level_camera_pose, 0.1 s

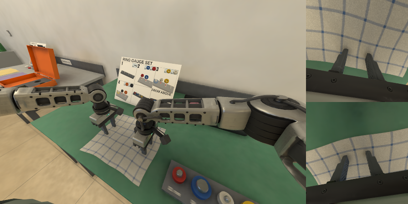R -25 417 242, 0 100 0, -45 0 -90, 41. L -220 417 341, 0 100 0, -44 0 -90, 42. Base. Camera 431, 0 59 81, 100 0 0
R494604311500600500455500410041 L445604335500600500456500410042 B500500500

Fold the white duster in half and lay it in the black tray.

R494605311500600500455500410038 L445605335500600500455500410038
